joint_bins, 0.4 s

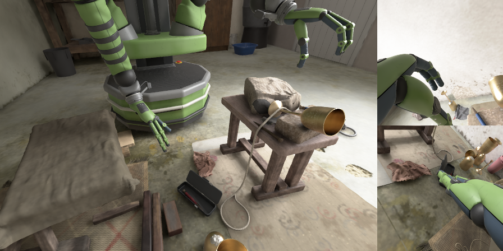R joints -8 73 -10 124 -1 -42 -23, 446 -109 139, -12 -7 -99, 89 44 -14, 31, tips 63 122 85, 27 162 112, 4 174 119. L joints 18 34 6 124 21 -58 -29, 673 395 456, 47 21 -86, -77 -37 -51, 79, tips 15 6 144, 23 -88 144, 6 -88 144. Torso joints 16. Camera 1074 -86 584, -81 20 -56, 26 96 -4

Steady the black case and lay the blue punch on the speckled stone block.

128 128 128 128 128 128 128 66 128 128 128 128 128 128 128 128 128 134 125 126 142 103 106 139 171 128 128 128 128 128 128 128 128 128 128
